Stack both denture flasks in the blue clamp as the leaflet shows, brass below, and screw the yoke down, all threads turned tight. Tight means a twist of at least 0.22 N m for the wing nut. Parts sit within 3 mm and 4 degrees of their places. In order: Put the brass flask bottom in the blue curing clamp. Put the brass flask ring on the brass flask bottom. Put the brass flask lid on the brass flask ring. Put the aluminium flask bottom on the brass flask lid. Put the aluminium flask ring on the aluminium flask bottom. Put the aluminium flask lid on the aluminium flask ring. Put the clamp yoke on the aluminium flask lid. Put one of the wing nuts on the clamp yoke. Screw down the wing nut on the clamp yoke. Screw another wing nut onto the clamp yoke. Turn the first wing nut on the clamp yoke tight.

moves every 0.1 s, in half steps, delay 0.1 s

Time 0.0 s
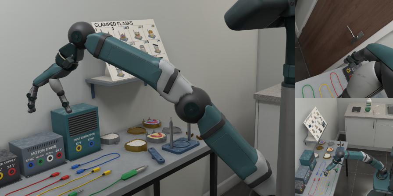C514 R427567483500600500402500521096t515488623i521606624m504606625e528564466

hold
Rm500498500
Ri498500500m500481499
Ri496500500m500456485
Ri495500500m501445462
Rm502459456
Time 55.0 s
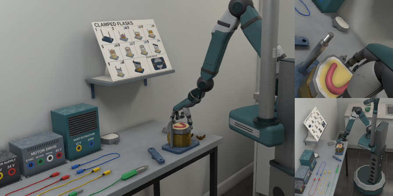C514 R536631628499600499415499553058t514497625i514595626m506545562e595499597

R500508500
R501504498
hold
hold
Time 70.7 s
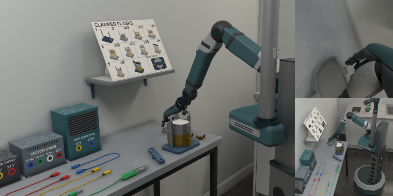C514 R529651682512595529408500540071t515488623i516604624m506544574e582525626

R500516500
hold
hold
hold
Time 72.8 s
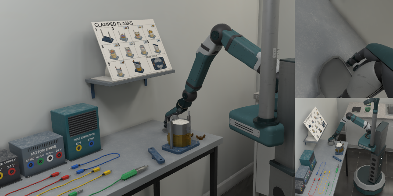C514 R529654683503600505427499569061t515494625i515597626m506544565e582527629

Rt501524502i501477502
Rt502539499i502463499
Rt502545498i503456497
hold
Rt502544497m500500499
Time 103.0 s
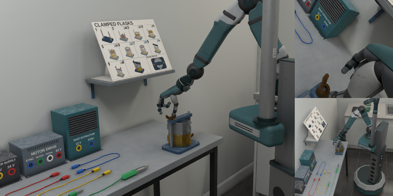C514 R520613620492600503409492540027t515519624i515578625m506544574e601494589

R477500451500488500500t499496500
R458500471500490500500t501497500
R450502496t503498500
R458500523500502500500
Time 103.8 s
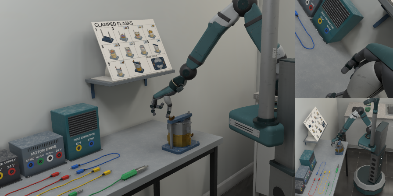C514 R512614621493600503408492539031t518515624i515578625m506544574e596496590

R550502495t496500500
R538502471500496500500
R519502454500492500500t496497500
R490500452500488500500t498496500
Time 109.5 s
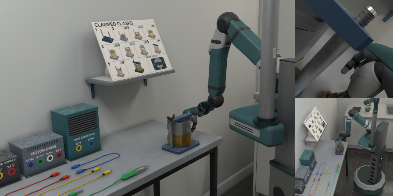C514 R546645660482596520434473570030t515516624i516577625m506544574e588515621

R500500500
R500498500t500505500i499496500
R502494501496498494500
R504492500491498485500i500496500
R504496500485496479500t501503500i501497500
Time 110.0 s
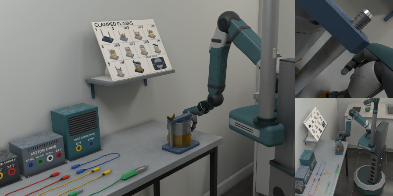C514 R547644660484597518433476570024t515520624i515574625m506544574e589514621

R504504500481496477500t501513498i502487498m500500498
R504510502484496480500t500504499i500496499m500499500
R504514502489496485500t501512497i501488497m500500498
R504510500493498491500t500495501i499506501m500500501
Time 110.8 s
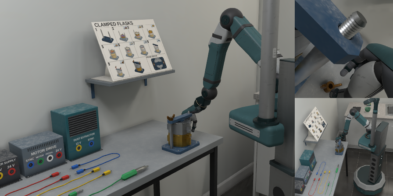C514 R549646659501600505428498570019t515523624i515571625m506543574e591511619

R500516500
R500532500
R500536500
R500532500
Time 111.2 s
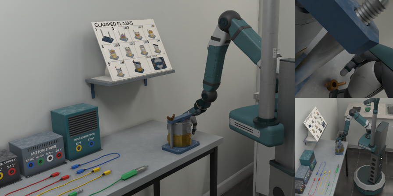C514 R549651659501600504428498570020t515522625i515571625m506543574e589513620

R500518500
hold
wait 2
Rt500507500i500496500
hold
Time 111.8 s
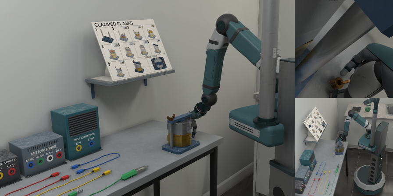C514 R549654659501600505428498570020t515522625i515571625m506543574e587517623

Rt500506500
Rt500505500i500496500
Rt500505500
Rt500505499i500496500
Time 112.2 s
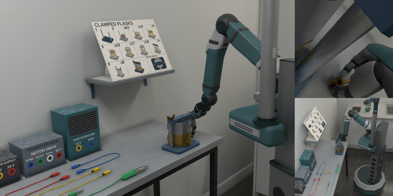C514 R549654659501600505428498570011t515529625i516567625m506543574e587517623

Rt500505499i500496500
Rt500501500i500499500
Rt500504499i500496499m500500499
Rt501509497i501492497m500500497
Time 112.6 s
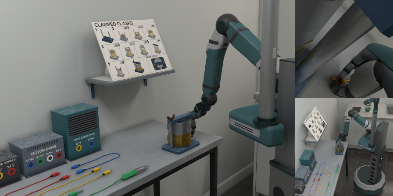C514 R549654659501600505428498570007t515532625i515565626m506543574e587517623

Rt501511497i501490497
Rm500500497
Rm500500497
Rm500500497
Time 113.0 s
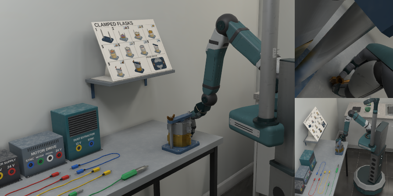C514 R549654659501600505428498570005t516534624i515564625m506544571e587517623

Rt500509497m500500497
hold
Rm500500497
R501482498
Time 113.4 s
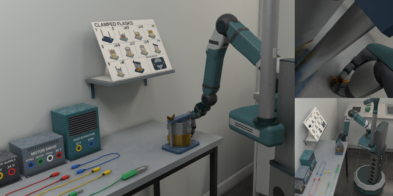C514 R549654659501600505428498570005t515534624i515564625m506544568e587517623

R501452498m500500497
R499420493500498500500
R499398482500496500500
R497390475500494500500m500501498
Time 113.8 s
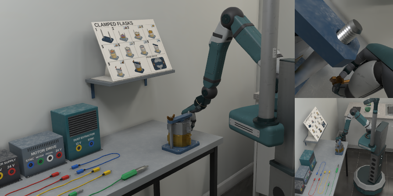C514 R549643658501600505428498569005t515534624i515564625m506544564e592510618

R499388471500494500500
R498388469500494500500
R498388464500494500500
R496406453498490499500
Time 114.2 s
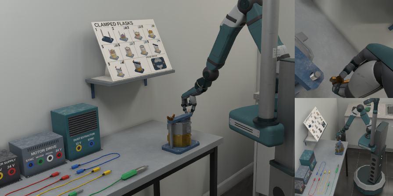C514 R548620652501600505425497566005t515534624i515564625m506545563e605496601

R493434434498486499500
R493474434500486500500
R494510452500490500500
R496524474
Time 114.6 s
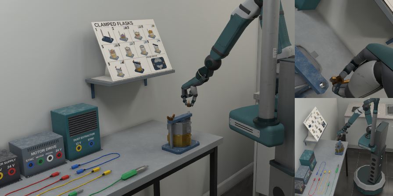C514 R548609640500600506419497559005t515534624i515564625m506545563e617490588

R496516490498498499500
hold
hold
hold
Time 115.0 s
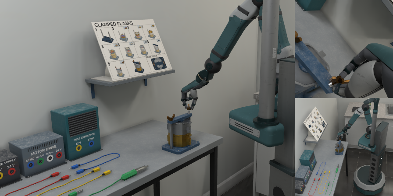C514 R547611638501600505418498558005t515534624i515564625m506545563e615490588

hold
hold
R500502500499502502500
R499504502
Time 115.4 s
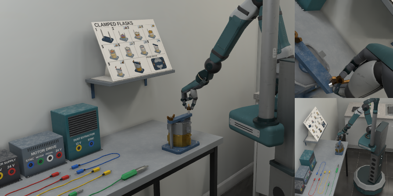C514 R547611638500600505418498558005t515534624i515564625m506545563e615490588

R499508502
R500510500
R501512498
R500512500t499509497i502490497
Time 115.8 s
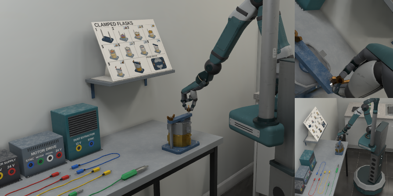C514 R547613638500600504419497559005t515534624i515564625m506545563e614491589

R500510500
hold
hold
hold
R497500503t500507498i501492498
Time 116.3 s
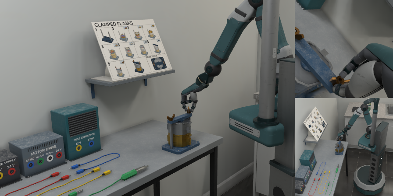C514 R547615638500600504419497559005t515534624i516564625m506545563e612491590

R494498504t500503499i500497499
R494496504501502503500t500499500i500501500
R496494505500504504500t500498500i500504500
R495492502500504506500t500497500i500506501
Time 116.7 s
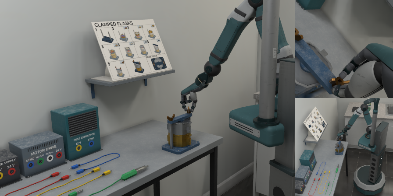C514 R546615638499600504419497559008t515531624i516563624m506545563e612491591

R491492496501502507500t501485500i500514501m500499505
R482494492501498507500t501484499i500511500m500499506
R473494491t501486499m500500506
R461496501498496504500t500496500i499503500m500500506
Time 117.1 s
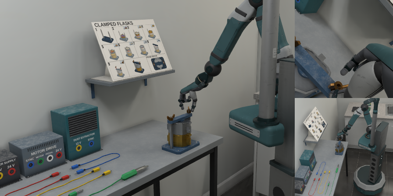C514 R545613638495600505420493560022t515521625i516573626m506544565e612491590

R453498513t500501500m500500505
R463500532500502500500t500504500m500500504
R481500546500506500500t500505500
R508500549502510501500t500505500
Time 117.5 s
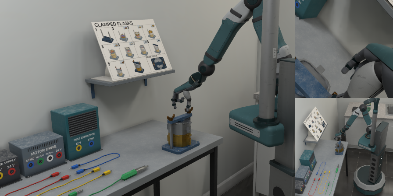C514 R536613641494600504420493559034t515512624i515578625m506544573e608493593

R530500541502512501500
R546500519500510500500
R549500497500508500500t497501500
R538500472502500501500t496500500
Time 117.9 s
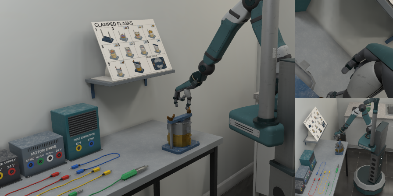C514 R540613648494600505424492565029t518517624i515578625m506544574e609493595

R519502456502494501500t496498500
R492502451500488500500t497497500
R467500460500486500500t499496500
R453502482498488499500t501497500
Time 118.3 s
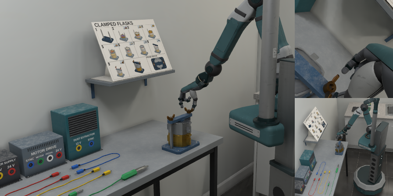C514 R545613642493600506423491564028t513518624i515578625m506544574e612491591

R450502505t503498500
R463500530500502500500
R483500545500506500500t503503500
R510500548500510500500
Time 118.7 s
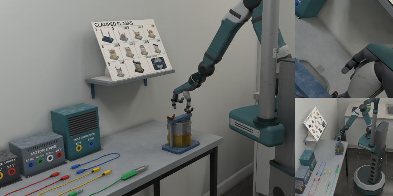C514 R536613640494600505419492559034t514512624i515578625m506544574e608493593

R533500540500512500500t498504500
R548500516502510501500t497503500
R549502492502506501500
R535502469500500500500t496500500
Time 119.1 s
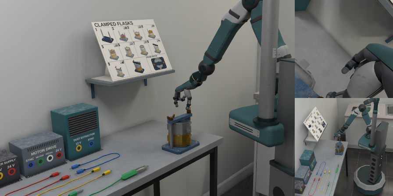C514 R541613648494600505424492565030t518516624i515578625m506544574e609493595

R515502454500494500500t496498500
R488500451500488500500t497497500
R466500462500486500500t499497500
R452500486500490500500t501497501
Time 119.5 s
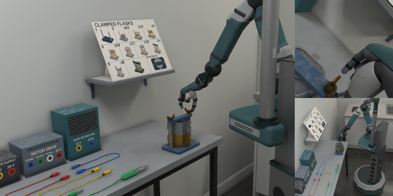C514 R545613642493600505423492563028t513518624i515578625m506544574e612491591

R450500509
R467500532500502500500t503501500
R487502547500508500500t502504500
R515502547500512500500t500505500
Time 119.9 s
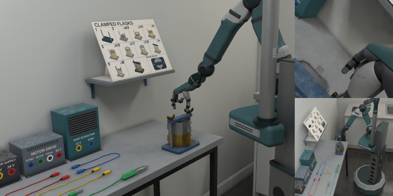C514 R536613641494600505420492559035t515511625i515578625m506544574e607493593

R536500537500512500500
R549500512502508501500t497502499
R549500488502504501500
R532502466500498500500t496499499
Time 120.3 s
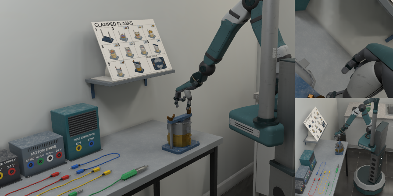C514 R541613648494600505425492565029t518517625i515578625m506544574e609493595

R511502453500492500500
R484502454500488500500t498497500
R463500465500486500500t500497500
R452500491
